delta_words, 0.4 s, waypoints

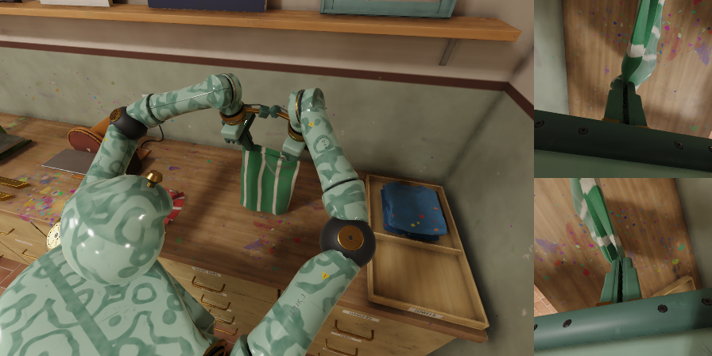R 74 451 575, -5 93 37, 45 -31 84, 3. L -60 451 631, 24 94 23, -37 30 -88, 4. Base. Camera 738, -1 68 73, 100 1 0

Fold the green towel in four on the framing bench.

R right 12 up 32 away 32 tipaway 4 cw 1 tipright 2 close 2 L right 12 up 32 away 32 tipaway 3 tipright 2 close 4 B500500500
